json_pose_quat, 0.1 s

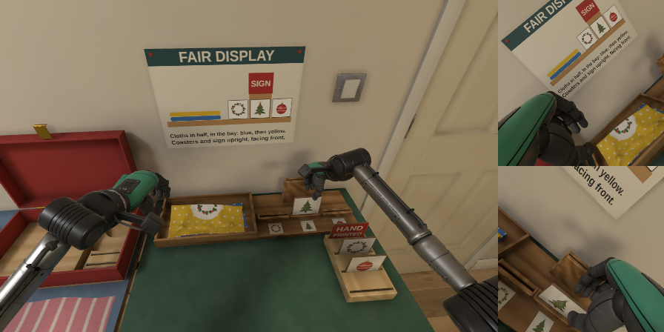R 622 -258 151, 4 0 -100, 99 10 4, 28, tips 15 25 124, 21 68 126, 4 68 126, -12 68 121, -28 68 109. L 513 154 258, 41 -11 -91, -87 24 -42, 22, tips 15 -29 124, 21 -66 126, 4 -65 126, -13 -66 122, -27 -68 109. Base. Head -6 35. Camera 100 -8 659, 79 -8 -60, -10 -100 0
{"right": {"position": [0.622, -0.258, 0.151], "rotation": [0.016, 0.671, 0.741, 0.012], "gripper": 0.028, "thumb": [0.015, 0.025, 0.124], "index": [0.021, 0.068, 0.126], "middle": [0.004, 0.068, 0.126], "ring": [-0.012, 0.068, 0.121], "little": [-0.028, 0.068, 0.109]}, "left": {"position": [0.513, 0.154, 0.258], "rotation": [0.133, -0.593, 0.775, -0.172], "gripper": 0.022, "thumb": [0.015, -0.029, 0.124], "index": [0.021, -0.066, 0.126], "middle": [0.004, -0.065, 0.126], "ring": [-0.013, -0.066, 0.122], "little": [-0.027, -0.068, 0.109]}, "base": [0.000, 0.000, 0.000], "head": [-0.100, 0.619]}

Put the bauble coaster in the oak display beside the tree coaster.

{"right": {"position": [0.573, -0.272, 0.163], "rotation": [0.010, 0.678, 0.735, 0.013], "gripper": 0.030, "thumb": [0.015, 0.024, 0.124], "index": [0.021, 0.069, 0.126], "ring": [-0.012, 0.069, 0.121], "little": [-0.028, 0.072, 0.109]}, "left": {"position": [0.512, 0.154, 0.258], "thumb": [0.015, -0.028, 0.124], "index": [0.021, -0.066, 0.125], "middle": [0.004, -0.066, 0.126], "ring": [-0.012, -0.065, 0.122]}}
